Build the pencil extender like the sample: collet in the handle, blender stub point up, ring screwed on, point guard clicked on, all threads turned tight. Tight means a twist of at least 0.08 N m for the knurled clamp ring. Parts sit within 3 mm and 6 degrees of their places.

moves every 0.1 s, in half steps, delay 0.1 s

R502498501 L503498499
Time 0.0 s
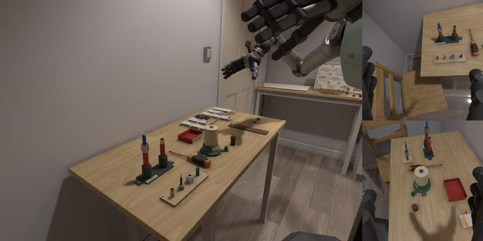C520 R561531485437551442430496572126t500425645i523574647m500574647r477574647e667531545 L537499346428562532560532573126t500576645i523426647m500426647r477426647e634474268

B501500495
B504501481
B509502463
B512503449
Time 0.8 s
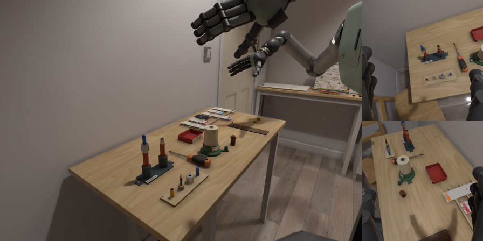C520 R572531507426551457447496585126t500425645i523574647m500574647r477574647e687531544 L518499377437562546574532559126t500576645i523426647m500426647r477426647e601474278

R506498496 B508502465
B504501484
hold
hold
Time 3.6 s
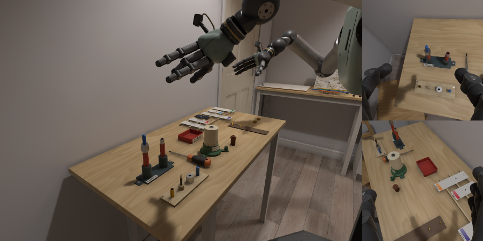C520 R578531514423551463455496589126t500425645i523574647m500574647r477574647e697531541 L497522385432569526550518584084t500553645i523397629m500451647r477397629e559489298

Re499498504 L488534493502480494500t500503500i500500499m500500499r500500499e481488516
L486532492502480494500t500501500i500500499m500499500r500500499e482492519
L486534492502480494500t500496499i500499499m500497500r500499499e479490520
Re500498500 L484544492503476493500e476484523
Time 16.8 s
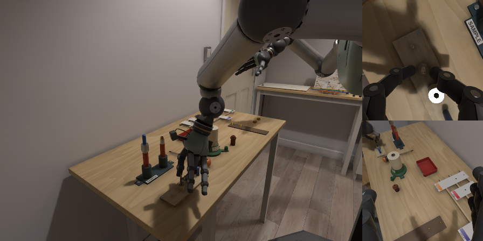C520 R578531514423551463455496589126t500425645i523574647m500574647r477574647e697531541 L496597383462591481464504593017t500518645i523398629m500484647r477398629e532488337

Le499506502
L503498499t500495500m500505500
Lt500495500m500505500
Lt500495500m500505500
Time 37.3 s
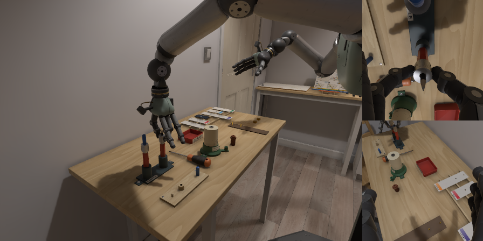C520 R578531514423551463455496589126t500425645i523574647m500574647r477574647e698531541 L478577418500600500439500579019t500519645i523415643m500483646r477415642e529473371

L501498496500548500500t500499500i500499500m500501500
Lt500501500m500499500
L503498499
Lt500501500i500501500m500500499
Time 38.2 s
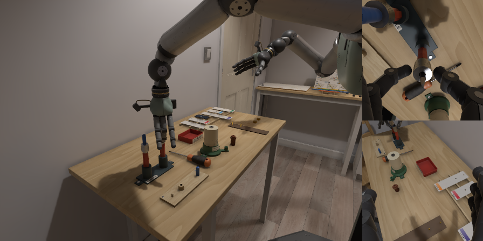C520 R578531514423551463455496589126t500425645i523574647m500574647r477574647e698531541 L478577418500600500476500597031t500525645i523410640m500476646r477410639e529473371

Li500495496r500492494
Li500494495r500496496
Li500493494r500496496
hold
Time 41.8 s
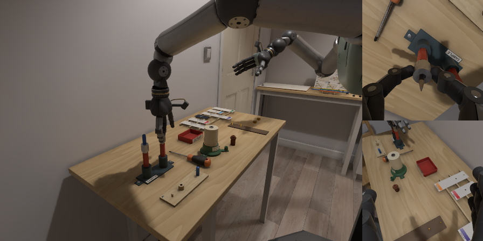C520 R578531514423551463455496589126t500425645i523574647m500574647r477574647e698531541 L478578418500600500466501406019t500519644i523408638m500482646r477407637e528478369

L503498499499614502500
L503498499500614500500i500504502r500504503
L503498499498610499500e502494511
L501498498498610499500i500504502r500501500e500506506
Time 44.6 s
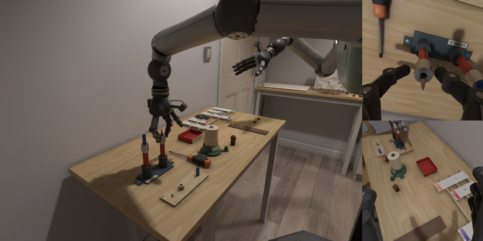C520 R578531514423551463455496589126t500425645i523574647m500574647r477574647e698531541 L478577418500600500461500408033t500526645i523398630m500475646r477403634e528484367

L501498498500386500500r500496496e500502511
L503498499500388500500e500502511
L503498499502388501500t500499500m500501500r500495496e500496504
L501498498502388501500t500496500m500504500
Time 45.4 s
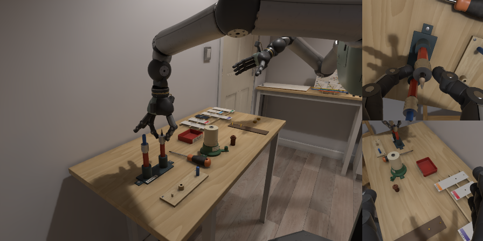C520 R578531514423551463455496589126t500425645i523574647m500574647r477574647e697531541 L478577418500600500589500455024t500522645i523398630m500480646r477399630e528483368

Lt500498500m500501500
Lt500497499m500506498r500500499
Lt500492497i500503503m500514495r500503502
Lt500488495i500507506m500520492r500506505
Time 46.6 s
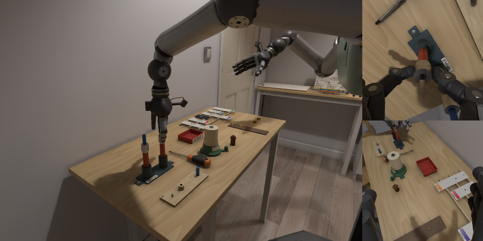C520 R578531514423551463455496589126t500425645i523574647m500574647r477574647e697531541 L478578418500600500499500400018t500519644i523415642m500483646r477412641e529477369

L501498498498614499500t500473486i500506503m500539476r500500499
L503498499500614500500e501492513
L503498499500612500500t500474487i500503501e499504502
L501498498500610500500
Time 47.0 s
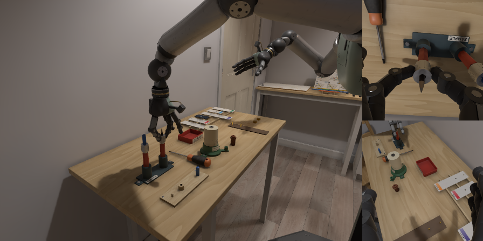C520 R578531514423551463455496589126t500425645i523574647m500574647r477574647e697531541 L478578418500600500431500427018t500518644i523421644m500483645r477416643e529474371

L501498496500614500500e500502506
L503498499499612502500e500502506
L503498499499612502500e500502506
L503498499497614501500e500506506
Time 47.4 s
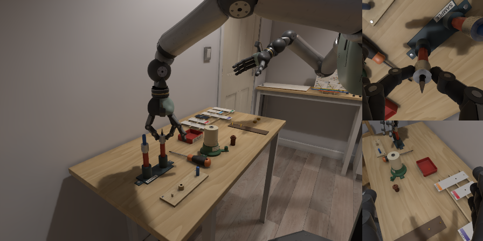C520 R578531514423551463455496589126t500425645i523574647m500574647r477574647e697531541 L478578418500600500400500503018t500518644i523422645m500483645r477416643e529474370

L501498498498614499500
L503498499500612500500e500502506
L503498499500614500500e498510499
L503498497500608500500t500478490m500534481r500495497
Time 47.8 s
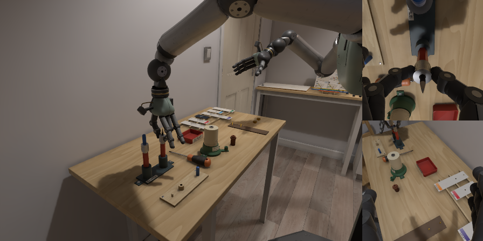C520 R578531514423551463455496589126t500425645i523574647m500574647r477574647e697531541 L478578418501600500437500577018t500518644i523422645m500483645r477416643e529473371

L501498498500578500500t500490496m500516494r500498499e500502504
L503498499499538502500t500501500m500500501r500500501
L503498499499510502500m500499500
L503498497500492500500
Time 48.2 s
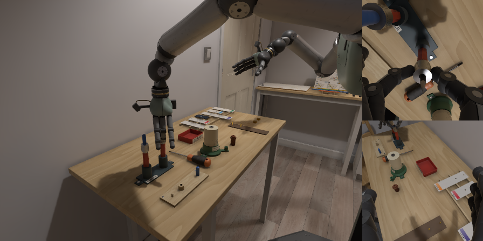C520 R578531514423551463455496589126t500425645i523574647m500574647r477574647e697531541 L478578418500600499480501598021t500520644i523422645m500482646r477416643e529474371

L501500496502452501500t500500499m500500499r500502502
L501500498502408501500t500502500i500495498m500498500r500499500
L503498499502388501500t500504500m500496500r500498499
L503498499503380499500t500504500i500496498r500496498
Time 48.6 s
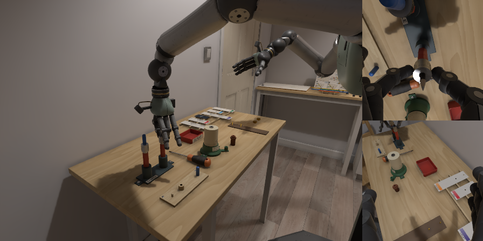C520 R578531514423551463455496589126t500425645i523574647m500574647r477574647e697531541 L478578418500600500429500571025t500522644i523419644m500479646r477416643e528478369

L501498496503382499500i500495497r500494496
L503500497500380500500t500502500i500488493r500492495
L503498499500384500500t500501501i500487491m500499500r500488491
L503498499500386500500t500501501i500487491r500490493
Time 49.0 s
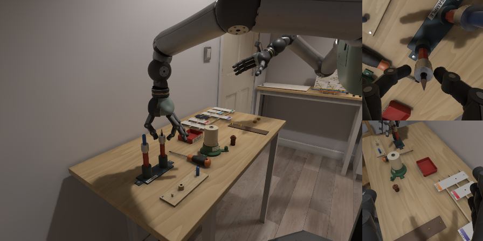C520 R578531514423551463455496589126t500425645i523574647m500574647r477574647e697531541 L479578418500600500400500502031t500525644i523411639m500477646r477412641e528482367

L503498499502386501500t500501501i500490492e500506504
L501500498502388501500r500490492e500498506
L501496498502388501500i500495496r500493494e500498506
L503498499503386499500r500496496
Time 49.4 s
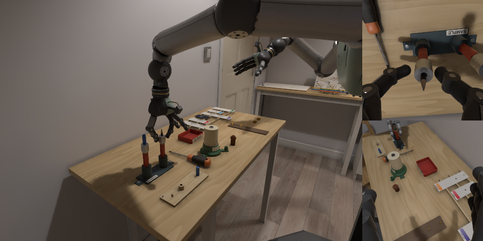C520 R578530514423551463455496589126t500425645i523574647m500574647r477574647e697531541 L478577418500600500433500425032t500526645i523400631m500476646r477402633e528484367

L503500497501390498500r500497497e500506511
L501500496500386500500r500496496e500500506
L501498498500386500500r500497498e500498506
L501498498502386501500e501502509
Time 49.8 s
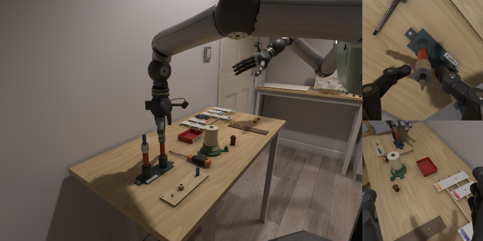C520 R578531514423551463455496589126t500425645i523574647m500574647r477574647e697531541 L478578418500600500522500403032t500526645i523397629m500476646r477401632e528484367

L501496498502388501500t500497500m500502500r500497497e501500509
L503496499502384501500t500495500m500504500e501500509
L503498499502398501500t500495500r500498498e500498504
L503500499500436500500t500495500m500504500
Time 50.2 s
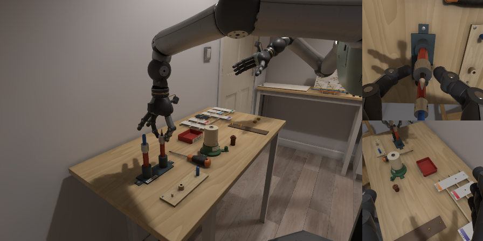C520 R578531514423551463455496589126t500425645i523574647m500574647r477574647e697531541 L478577418500600500582500442028t500523645i523397629m500478646r477398630e528484367

L501500498500474500500t500495500m500504500e500496511
L503500499500500500500t500495500m500504500
L503498497500526500500t500498499m500503499
L503500497500566500500t500487495i500504503m500520492r500503503e502484507
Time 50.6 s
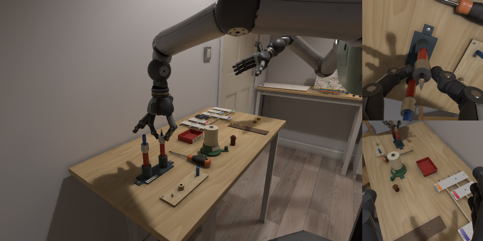C520 R578531514423551463455496589126t500425645i523574647m500574647r477574647e697531541 L478577418500600500590500456021t500519645i523397629m500481647r477398629e528483368

L501500498500596500500t500477489i500506505m500535481r500506505
L503498499500608500500t500472485i500506505m500541475
L503498499500612500500i500506505r500506505
L501498498500610500500t500471485i500506505r500506505
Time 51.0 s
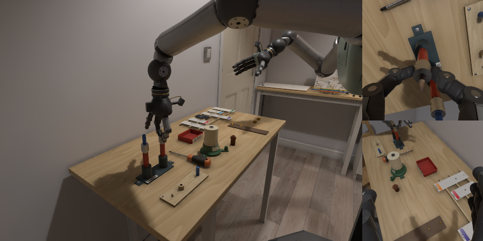C520 R578531514423551463455496589126t500425645i523574647m500574647r477574647e697531541 L478578418500600500539500408018t500518644i523403633m500483645r477403634e528479369

L503498499500610500500i500507505r500507505e501496509
L503498499499610502500t500472486i500507504r500507505
L503498499499608502500i500507504e499504508
L503498499498610499500i500507504r500505503e499510508
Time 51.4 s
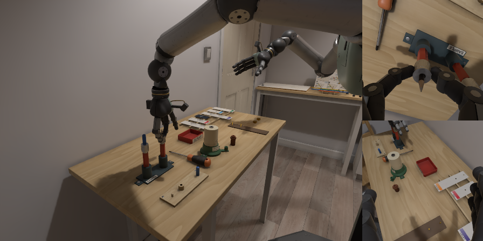C520 R578531514423551463455496589126t500425645i523574647m500574647r477574647e697531541 L478578418500600500449500414017t500518644i523412640m500483645r477411640e529477369

L503498499498608499500i500507504r500503502
L503498499500610500500i500507504e500502506
L503498499499610502500i500506503r500502501e499508504
L501498498499612502500
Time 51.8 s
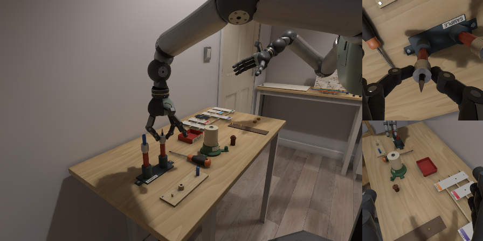C520 R578531514423551463455496589126t500425645i523574647m500574647r477574647e697531541 L478578418500600500405501469017t500518644i523418644m500483645r477413641e529477369

L503498499498594499500e501500509
L503498499498550499500i500502501r500502501
L503498499500516500500
hold
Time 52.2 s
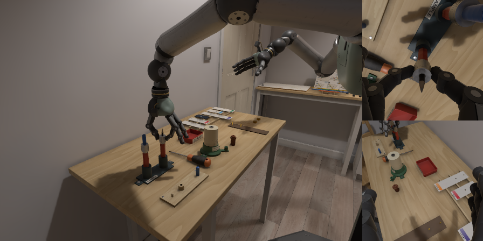C520 R578531514423551463455496589126t500425645i523574647m500574647r477574647e697531541 L478578418501600500402501522017t500518644i523422645m500483645r477416643e529477370

hold
hold
L501498498500538500500r500502501e499508502
L501498498500576500500
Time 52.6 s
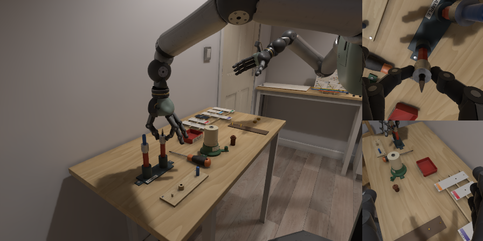C520 R578531514423551463455496589126t500425645i523574647m500574647r477574647e697531541 L478578418500600500403500525017t500518644i523422645m500483645r477417643e529477369

L503498499500582500500e500504506
L503498499499572502500
L503498497499562502500
L505498498500548500500e499508504
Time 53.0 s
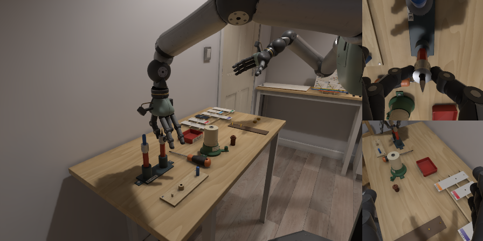C520 R578531514423551463455496589126t500425645i523574647m500574647r477574647e697531541 L478578417500600500437500577017t500518644i523422645m500483645r477418644e529476369

L505498498500528500500
hold
hold
hold
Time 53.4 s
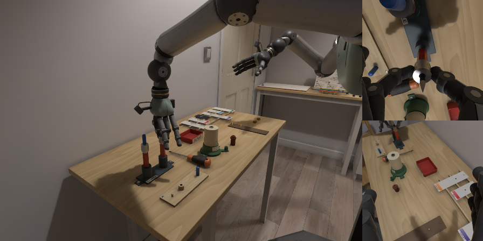C520 R578531514423551463455496589126t500425645i523574647m500574647r477574647e697531541 L478578417500600500446500584017t500518644i523422645m500483645r477418644e528477369

L504498500500518500500
L503498499500534500500
L503498497500538500500
L503498497500534500500e500504506
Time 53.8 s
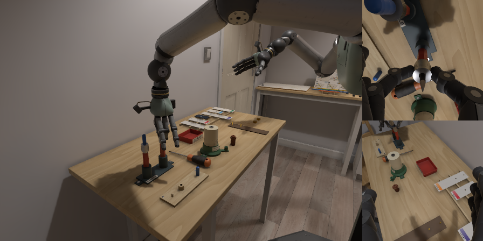C520 R578531514423551463455496589126t500425645i523574647m500574647r477574647e698531541 L478578417500600500460500591018t500518644i523422645m500483645r477418644e529477369

L507498498500522500500
hold
hold
hold
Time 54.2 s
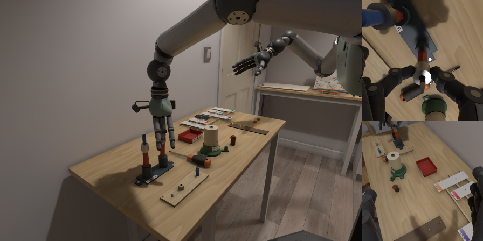C520 R578531514423551463455496589126t500425645i523574647m500574647r477574647e697531541 L477578417499600500472500596017t500518644i523422645m500483645r477418644e529477369

L509496499501496498500t500478490m500531484r500501500
L509496499501494498500t500492497m500512496
L509494499500500500500t500501500m500500501r500499500
L511490500500506500500m500499500r500499500
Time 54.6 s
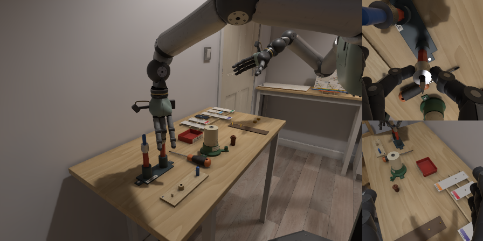C520 R578531514423551463455496589126t500425645i523574647m500574647r477574647e698531541 L478578417500600500470500595019t500519645i523422645m500482646r477419644e529477369

L518482503
L526472504m500502499
L545472496
L563480482i500491495m500501500r500493495
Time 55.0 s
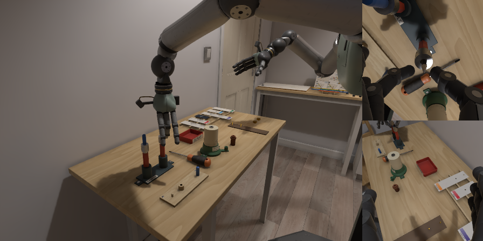C520 R579531514423551463455496589126t500425645i523574647m500574647r477574647e698531541 L482573418500600500472500596020t500520644i523422645m500482646r477418644e529474367

L573496468497500507500t500501500i500486492m500499500r500489493
L577512462493498519500i500484491m500499501r500488492
L568524462484498535500i500484490r500487491
L559530469478498550500i500488491m500499501r500489492
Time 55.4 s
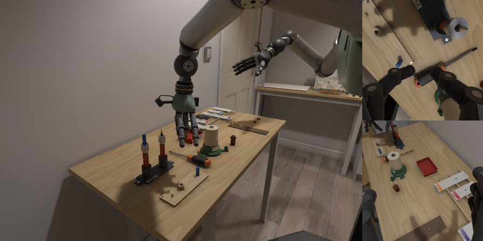C520 R578531514423551463455496589126t500425645i523574647m500574647r477574647e697531541 L497574411489599496471501596021t500520644i523408638m500482646r477408637e530472353

L551536475476498557500
L546542477478498556500i500496496r500496496
L538554479488498536500
L535568477496500516500r500497498
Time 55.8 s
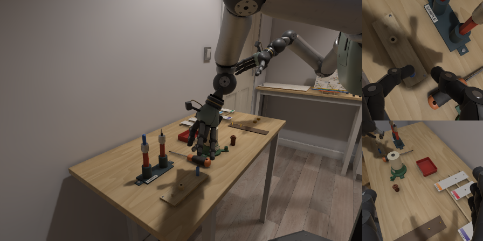C520 R578531515423551463455496589126t500425645i523574647m500574647r477574647e697531541 L508584405451585481469504595022t500520644i523402633m500481647r477401632e529476365

L523560479499500504500r500498498e494538526
L512540485r500496496
L507520494r500498498
hold
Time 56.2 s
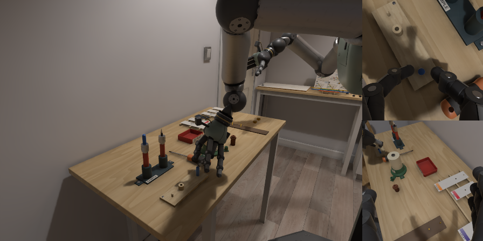C520 R578531514423551463455496589126t500425645i523574647m500574647r477574647e697531541 L511594402449584480469504595022t500520644i523402633m500481647r477398630e528481368

hold
hold
L499514497
L500528496
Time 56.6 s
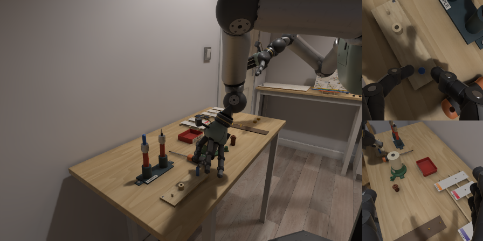C520 R578531514423551463455496589126t500425645i523574647m500574647r477574647e697531541 L511595402449584480469504595022t500520644i523402633m500481647r477397629e528483368

L501532496
L501528498m500502500
L501518498t500496501m500506500
L501504498
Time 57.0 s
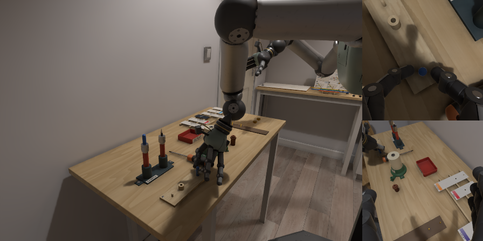C520 R578531514423551463455496589126t500425645i523574647m500574647r477574647e697531541 L511601401450584480469504595020t500520645i523402633m500483647r477397629e528487369

Lm500506500
Lt500495500m500506500
Lt500494500m500506500
Lt500494500m500506500
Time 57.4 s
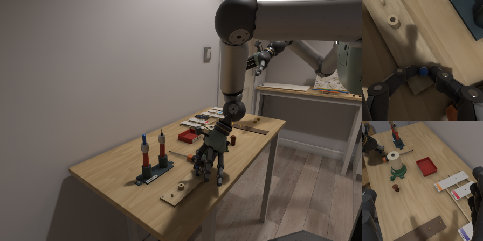C520 R578531514423551463455496589126t500425645i523574647m500574647r477574647e697531541 L511601401450584480469504595010t500516645i523402633m500488647r477397629e528487369

Lt500497498m500506497r500501501
Lt500493496i500498498m500513493r500505504
Lt500489494i500502501m500520489r500506505
L501496498t500488495i500504503m500520490r500506505
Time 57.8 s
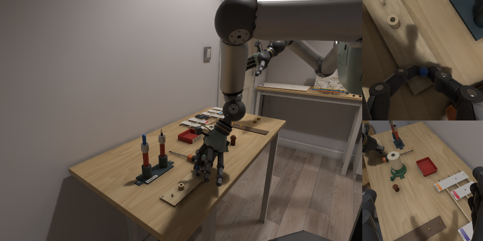C520 R578531514423551463455496589126t500425645i523574647m500574647r477574647e697531541 L511601401450584480469504595007t500514645i523404635m500490646r477401632e528487369

L501482498t500488495i500505504r500506505
L501464498i500503502r500506505
L498444499i500502501r500507505
L495430502r500507504
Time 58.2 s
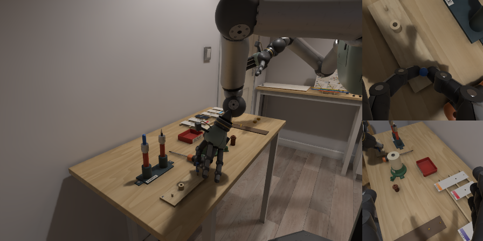C520 R578531514423551463455496589126t500425645i523574647m500574647r477574647e697531541 L511594401450584480469504595006t500514645i523410639m500490646r477407637e528482367

L479422509i500503502r500507504
L460416519500502500500i500505503r500507504e510444487
L448414523500504500500r500507504e511444487
L445416526500504500500r500507504
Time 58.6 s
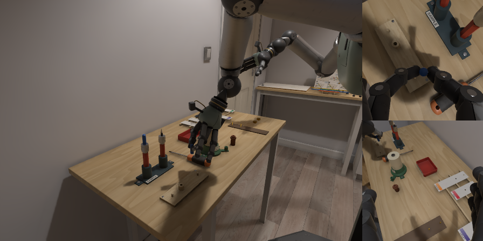C520 R578531514423551463455496589126t500425645i523574647m500574647r477574647e697531541 L505579405449584481470504595006t500514645i523413641m500490646r477415641e529474364

L442420529499504502500
L442428529499504502500i500502501r500504502
L442448533
L446474535
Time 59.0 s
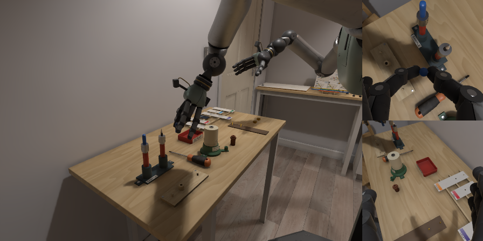C520 R578531514423551463455496589126t500425645i523574647m500574647r477574647e697531541 L492563412448584482473504596006t500514645i523416643m500490646r477421645e531465363

L455490532i500502501
L470500522
L486500509
L497500501
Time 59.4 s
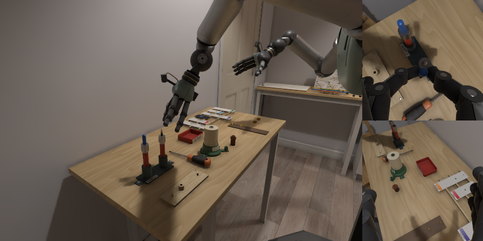C520 R578531515423551463455496589126t500425645i523574647m500574647r477574647e697531541 L483561418449584482473504596006t500514645i523418644m500490646r477421645e531465368

L501498496
hold
hold
hold
L491502496
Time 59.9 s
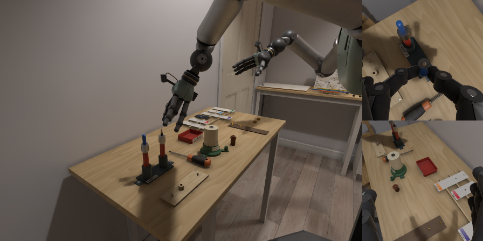C520 R578531514423551463455496589126t500425645i523574647m500574647r477574647e697531541 L483561418448584482473504596006t500514645i523418644m500490646r477421645e531465369

L481506493
L484512492
L490516494
L495518496
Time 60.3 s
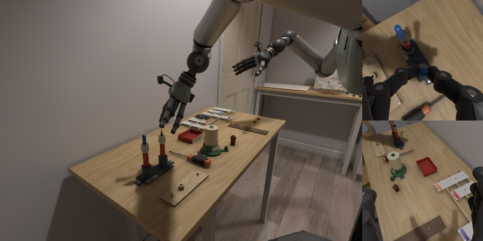C520 R578531514423551463455496589126t500425645i523574647m500574647r477574647e697531541 L479563417448584482473504596006t500514645i523418644m500490646r477421645e531467369

L501520498
L502520501
L500516500
L501514498
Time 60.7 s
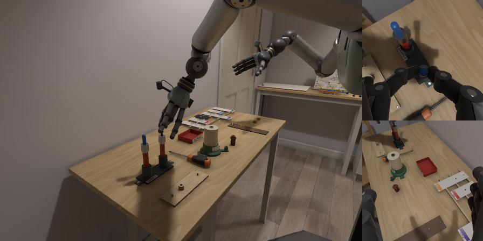C520 R578531514423551463455496589126t500425645i523574647m500574647r477574647e697531541 L479567417448584482473504596006t500514645i523418644m500490646r477421645e530469369

L501514496
hold
hold
hold
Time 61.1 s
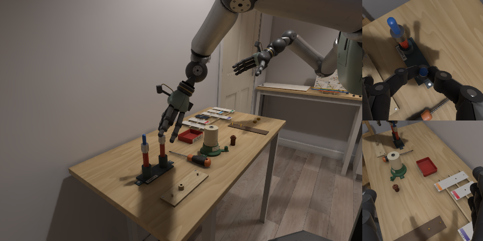C520 R578531514423551463455496589126t500425645i523574647m500574647r477574647e697531541 L479570417448584482473504596006t500514645i523418644m500490646r477421645e530471370

L501500498502502494500t500491496i500501500m500515493e501498498
L501500498504502489500t500497499m500505498e500496494
L500500496504502489500t500501500i500499500m500499500
L500502496503504486500i500499500
